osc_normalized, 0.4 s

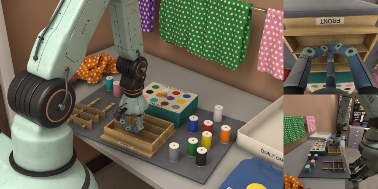R 343 47 830, 7 2 -100, 36 93 5, 0, tips 0 -7 146, 6 2 145, -8 5 147. Base. Camera -447 -712 1603, 64 59 -50, 68 -74 0

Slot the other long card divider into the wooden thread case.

[-0.001, 0.001, -0.009, 0.000, 0.000, 0.000, 1.00, 0.000, -0.050, 0.032, 0.063, 0.032, 0.049, -0.074, 0.045, 0.055, 0.000, 0.000, 0.000]
